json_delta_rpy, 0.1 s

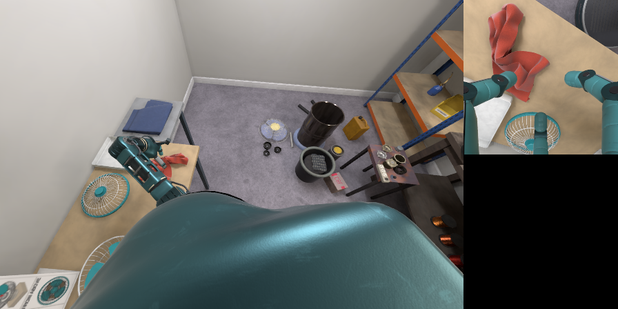R 570 132 216, 0 0 -100, -83 56 0, 68, tips 0 -42 152, 37 21 152, -37 21 152. Base. Camera 91 -31 919, 44 -21 -87, -44 -90 0

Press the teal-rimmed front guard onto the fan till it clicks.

{"base": {"forward": 22.6, "left": 0.6, "turn_left": 3.2}}
